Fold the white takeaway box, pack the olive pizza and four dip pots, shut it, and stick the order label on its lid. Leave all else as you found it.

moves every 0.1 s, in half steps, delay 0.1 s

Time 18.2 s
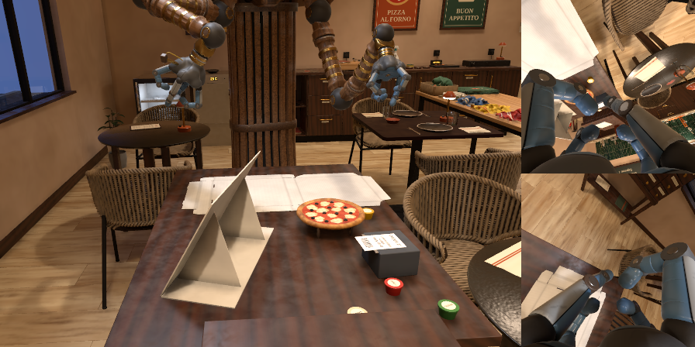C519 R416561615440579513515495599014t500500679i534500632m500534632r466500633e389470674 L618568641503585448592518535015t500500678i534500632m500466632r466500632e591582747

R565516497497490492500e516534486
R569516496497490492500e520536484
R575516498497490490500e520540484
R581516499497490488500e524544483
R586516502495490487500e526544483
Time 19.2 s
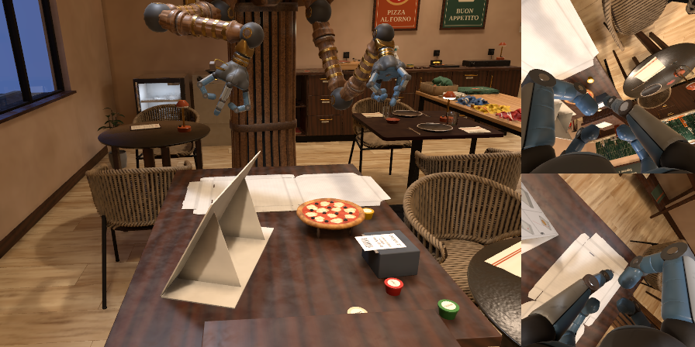C519 R461569614457590498494500600014t500500679i534500632m500534632r466500633e402493666 L618568641503585448592518535015t500500678i534500632m500466632r466500632e591582747

R601508515494490483500e539560490
R603506518494490481500e537560494
R602504522496492479500e543562495
R598502523496492479500e542564499
R598500527496492479500e544564501
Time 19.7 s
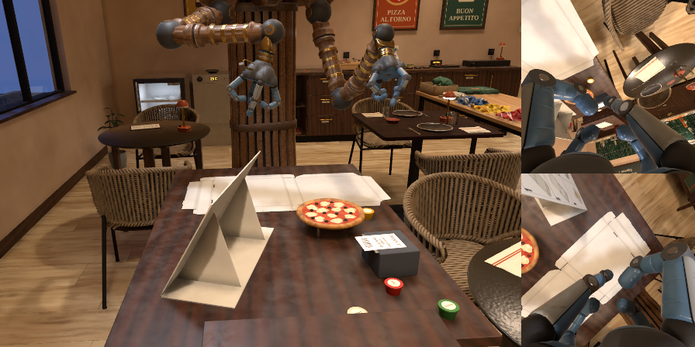C519 R490570618474596491486505599014t500500679i534500632m500534632r466500633e413510665 L618568641503585448592518535015t500500678i534500632m500466632r466500632e591582747

R595498529496494479500e546564503
R591496528496496479500e547566507
R587496530496498479500e549568512
R583496533498498478500e549568516
R579496535498500478500e548566517
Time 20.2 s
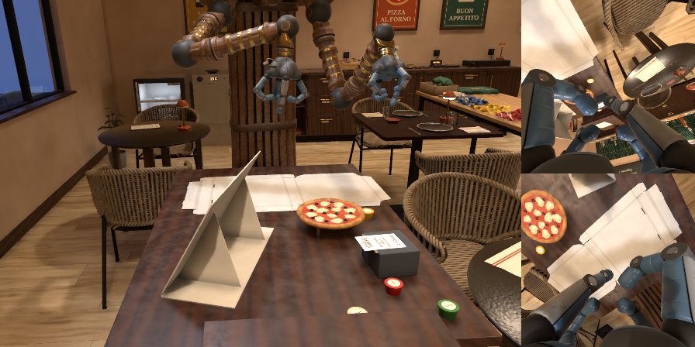C519 R516569626493599488484511598014t500500679i534500632m500534632r466500633e426528667 L618568641503585448592518535015t500500678i534500632m500466632r466500632e591582747

R573494534498502480500e550566522
R567496534500502480500e549566526
R561498533502504480500e547566529
R555500534502506480500e547564533
R549500534502506480500e544564539
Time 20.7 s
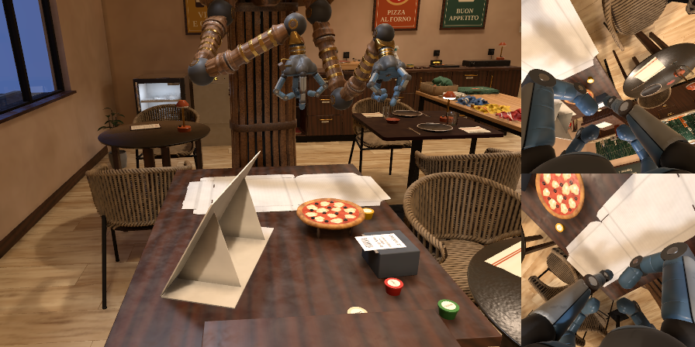C519 R535568635512599490489512599014t500500679i534500632m500534632r466500633e440545674 L618568641503585448592518535015t500500678i534500632m500466632r466500632e591582747

R543504533504508482500e543562543
R537508532504510484500e543560545
R533510530504512484500e541558547
R529512529506514485500e541558551
R525512529508516485500e540554555
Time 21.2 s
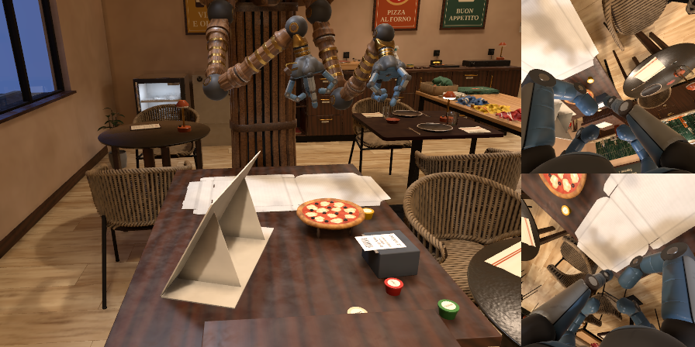C519 R547569643527596492500508600014t500500679i534500632m500534632r466500633e451562687 L618568641503585448592518535015t500500678i534500632m500466632r466500632e591582747

R523514527508520485500e538552557
R522516523508522485500e536550558
R520518520508526483500e535546562
R518520518510530483500e533544564
R516522516510532485500e533540564
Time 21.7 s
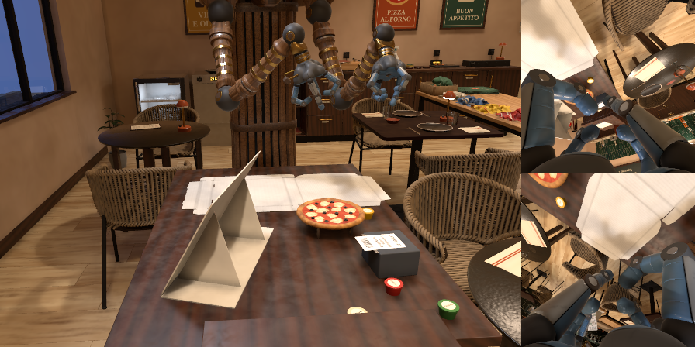C519 R553573649540591493521498598014t500500679i534500632m500534632r466500633e461575704 L618568641503585448592518535015t500500678i534500632m500466632r466500632e591582747

R513522513510534485500e529536564
R507524509511536487500e523532563
R501528506511536487500e519530561
R495530506509534489500e514528558
R489534507509534491500e510526557
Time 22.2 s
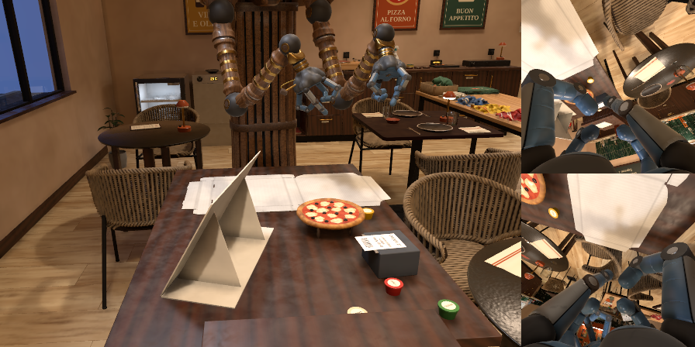C519 R556579651549587489551482584014t500500679i534500632m500534632r466500633e467584721 L618568641503585448592518535015t500500678i534500632m500466632r466500632e591582747

R483538506511534493500e506522555
R477540505511532495500e502520553
R473540505508532497500e498518550
R471540505508530499500e495516548
R467540504508528499500e493514545
